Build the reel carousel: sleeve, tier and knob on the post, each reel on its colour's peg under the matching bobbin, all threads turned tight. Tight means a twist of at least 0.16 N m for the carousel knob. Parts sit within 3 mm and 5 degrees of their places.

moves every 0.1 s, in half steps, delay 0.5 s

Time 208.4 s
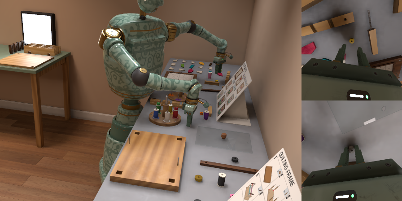C523 R570699637500600500465500406019e500629622 L648682834500600500430500429035e583596828

R471418504500512500500
R448428505502514501500
R425444506502512501500
R414462508501512503500
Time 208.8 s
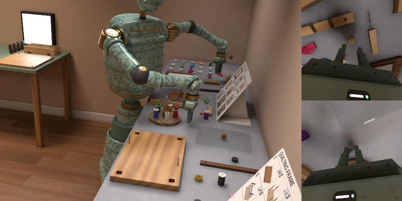C523 R570689637500600500463500407019e499624619 L648682834500600500430500429035e583596828

R414478508501512503500
R419486507501512503500
R435492506501508503500
R453496504502506501500
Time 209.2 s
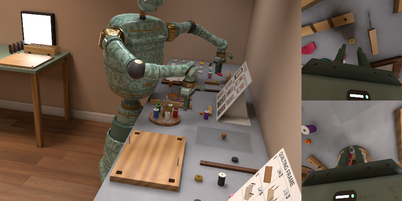C523 R559674638501600500455500411019e491615610 L648682834500600500430500429035e583596828

R474502502
R492506502
R499506502
hold
